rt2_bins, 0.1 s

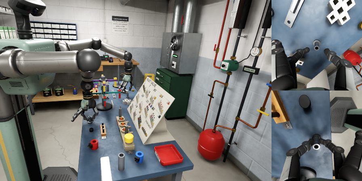R 352 14 28, 1 -1 -100, -100 -10 -1, 12, tips 0 -16 144, 23 101 130, 0 13 145, -23 101 130. L 604 458 74, -1 -1 -100, 74 67 -1, 41, tips 0 30 145, 23 -98 133, 0 -28 147, -23 -100 131. Base. Camera 569 -884 564, 8 94 -35, 100 -7 5

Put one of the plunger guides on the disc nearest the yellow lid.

0 128 128 129 128 128 128 255 128 129 127 128 127 129 128 126 126 128 127 129 128 128 128 128 128 128 172 128 128 128 128 128 128 128 128 128 128 128 128 128 128 128
